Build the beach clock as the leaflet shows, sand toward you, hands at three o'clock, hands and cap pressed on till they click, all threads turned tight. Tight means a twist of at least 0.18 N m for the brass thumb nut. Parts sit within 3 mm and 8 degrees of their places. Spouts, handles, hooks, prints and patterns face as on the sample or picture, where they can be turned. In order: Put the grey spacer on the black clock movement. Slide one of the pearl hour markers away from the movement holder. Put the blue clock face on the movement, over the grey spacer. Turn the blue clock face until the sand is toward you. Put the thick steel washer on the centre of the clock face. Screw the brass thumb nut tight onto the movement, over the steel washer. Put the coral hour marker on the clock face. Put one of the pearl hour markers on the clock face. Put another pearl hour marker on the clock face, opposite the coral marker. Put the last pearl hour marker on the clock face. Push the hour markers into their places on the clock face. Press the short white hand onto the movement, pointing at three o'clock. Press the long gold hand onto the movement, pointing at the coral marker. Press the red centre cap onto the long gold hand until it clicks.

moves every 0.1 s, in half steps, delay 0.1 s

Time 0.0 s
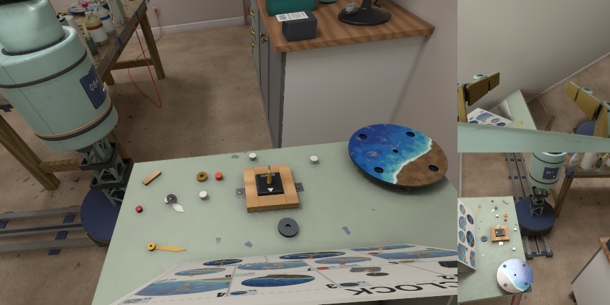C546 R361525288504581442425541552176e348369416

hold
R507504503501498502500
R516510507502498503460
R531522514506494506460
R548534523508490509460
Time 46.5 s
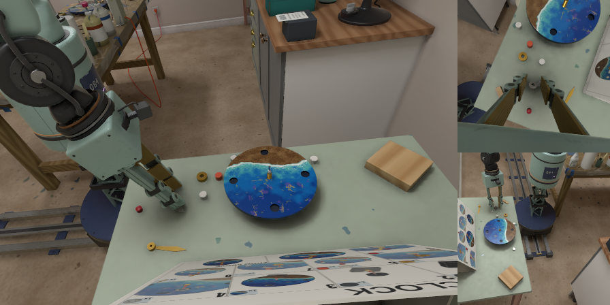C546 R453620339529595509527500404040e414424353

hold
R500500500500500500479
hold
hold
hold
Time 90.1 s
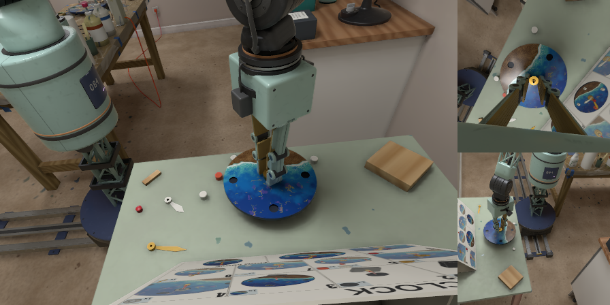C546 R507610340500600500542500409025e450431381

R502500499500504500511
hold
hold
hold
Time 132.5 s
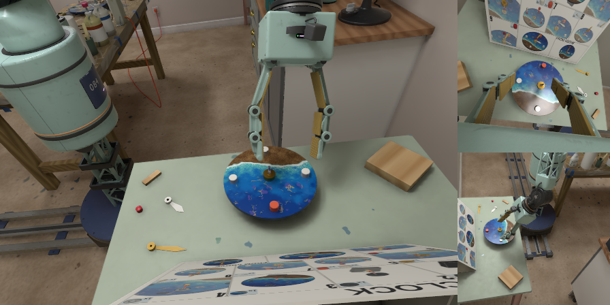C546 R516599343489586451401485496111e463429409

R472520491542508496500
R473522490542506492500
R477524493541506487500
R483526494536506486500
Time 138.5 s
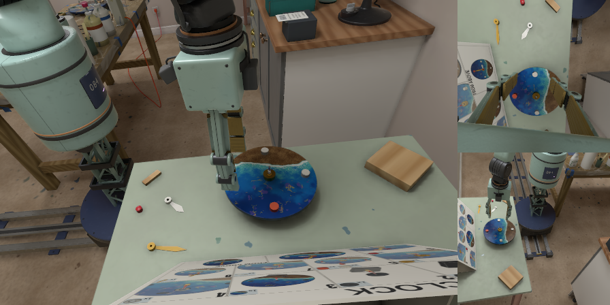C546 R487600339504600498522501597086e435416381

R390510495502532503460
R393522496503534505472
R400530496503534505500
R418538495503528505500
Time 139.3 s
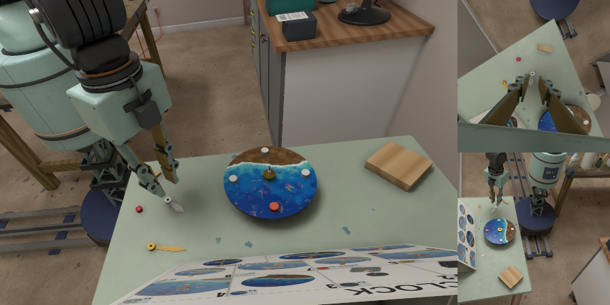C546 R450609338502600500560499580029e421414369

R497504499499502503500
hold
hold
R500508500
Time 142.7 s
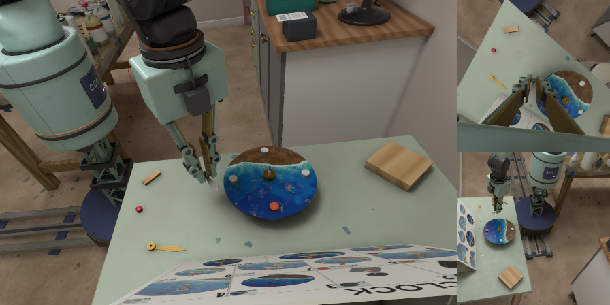C546 R476602339500600498588501548014e432415379

R600482504501532497500
R595490504501530497500
R581498503501528497500
R567504502501524497500
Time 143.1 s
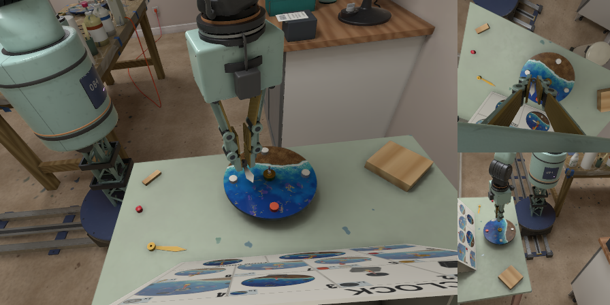C546 R497598340499600499596501527014e440419383

R545508501501516497500
R526510501501512497500
R511506498501520497500
R502502499499534498500
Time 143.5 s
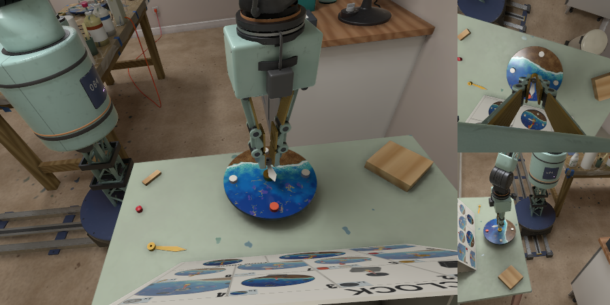C546 R507599340499600500599501513014e446424384

R500500500499554498500
R500500500499568498500
R500500500500574500500
R498500501500576500500
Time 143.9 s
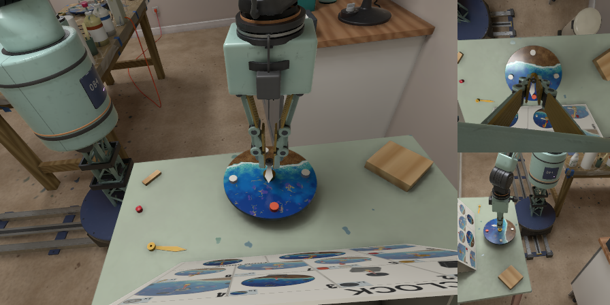C546 R508599340500600500597500477014e446424384

R500500500500578500500
R500500500500578500500
R500500500500576500500
R500500500500576500500
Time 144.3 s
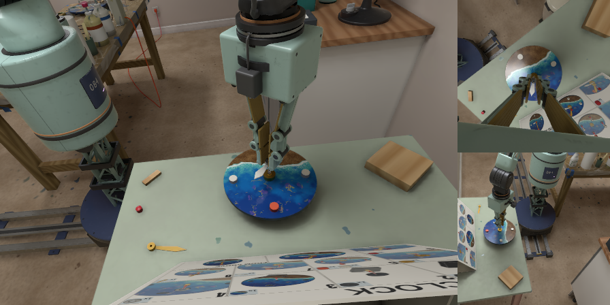C546 R507599340500600500575500434014e446424384

R500500500500578500500
R500500500500576500500
R500500500500562500500
R500500500500544500500
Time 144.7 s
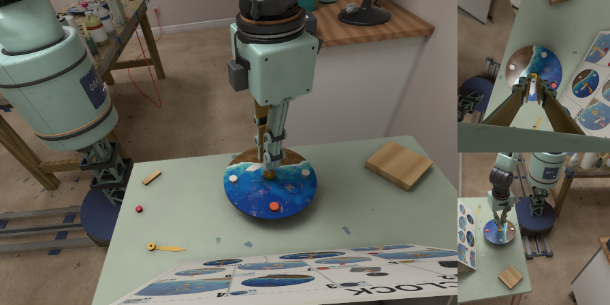C546 R507599340500600500522500402014e446424384

R500500500500524500500
hold
R500500500
hold
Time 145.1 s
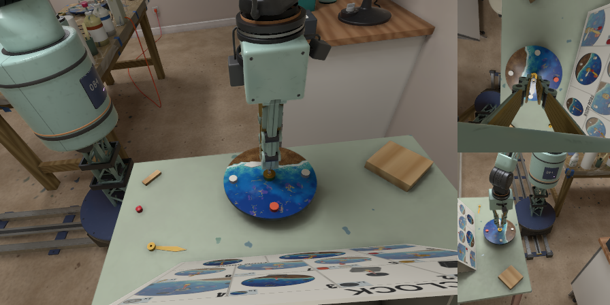C546 R507599340500600500501500400014e446424384

R500502500500500500500
hold
R500502500
R502506499
R502510499499502498500
R501516502
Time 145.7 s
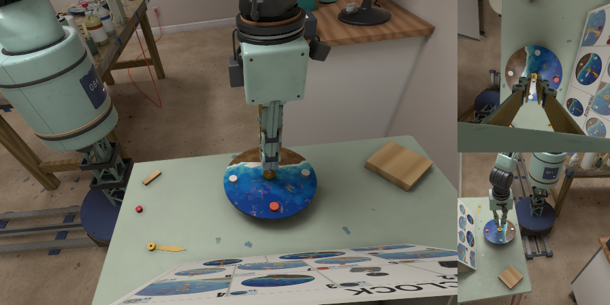C546 R507600340500600500501500400014e446425384

R499520503
R500522500
R502520499
R500512500
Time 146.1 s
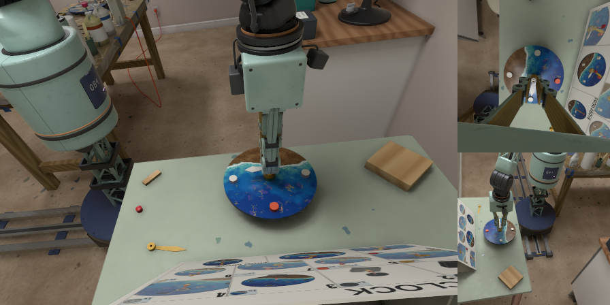C546 R508604340500600500500500400014e447427383

R500506500
hold
hold
hold
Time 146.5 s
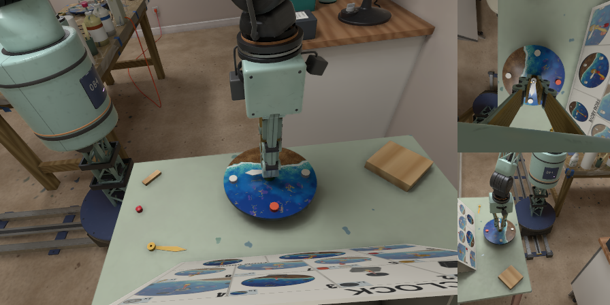C546 R508606340500600500500500400014e448428382

R500504500
R500508500
R500516500
R500520500
R500528500
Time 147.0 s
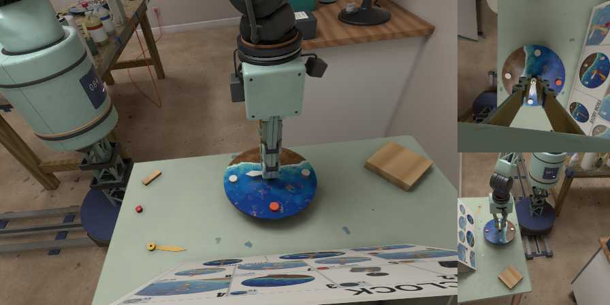C546 R508607340501600500500500400014e448429382

R500536500
R500540500
R500544500
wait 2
R500540500
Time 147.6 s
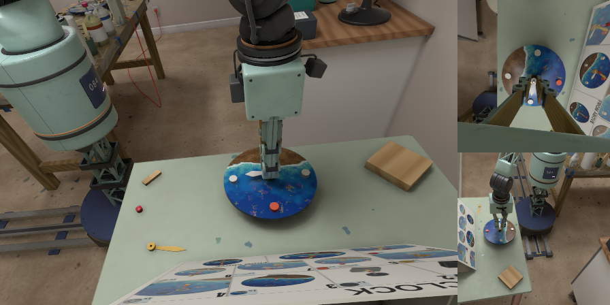C546 R508607340501600500500500400014e449429382

R500534500
R500524500
R500512500
R500506500
R500502500
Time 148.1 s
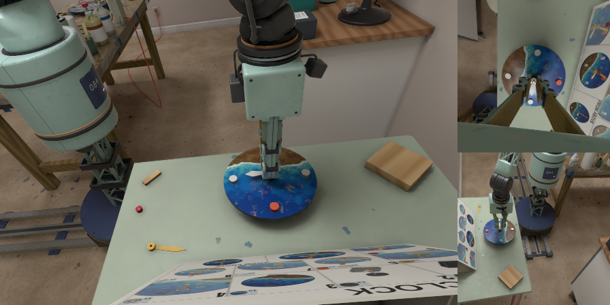C546 R508607340500600500500500400014e449429382

hold
R500502500500500500512
hold
hold
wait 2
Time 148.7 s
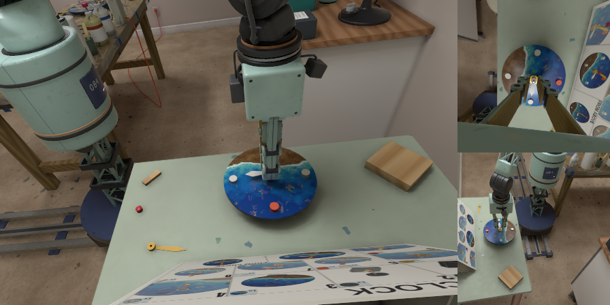C546 R508607340501600500500500400027e448429382

hold
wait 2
R500494500
R500486500
R496472498500498500500
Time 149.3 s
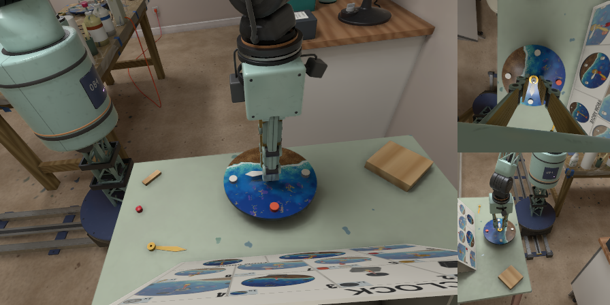C546 R508606340500600500500500400026e448428382

R490464494500494500503
R474458488500488500500
R456462480500482500500
R435472469500474500500
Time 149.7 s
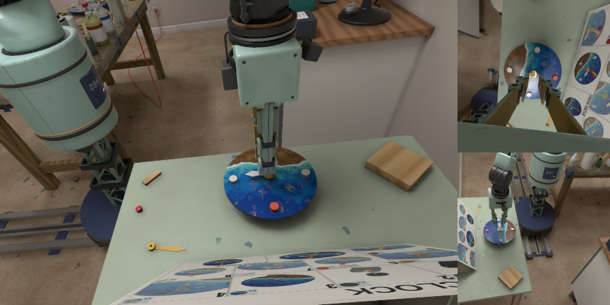C546 R504599339501600499506499400029e444423383

R417484458500468500500
R406498456500466500500
R402506453498466501500
R401514454499466503500
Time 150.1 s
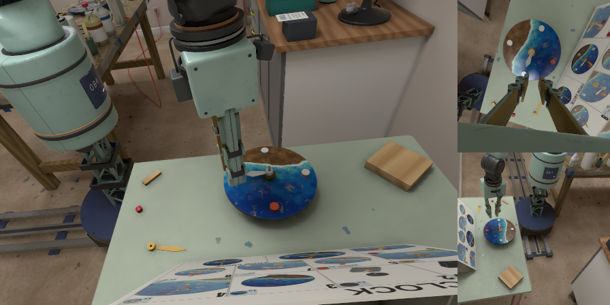C546 R489596331502600499526499403029e434417378

R402518453499464503500
R402522453500464504500
R402526453499466505500
R405532454498466504500
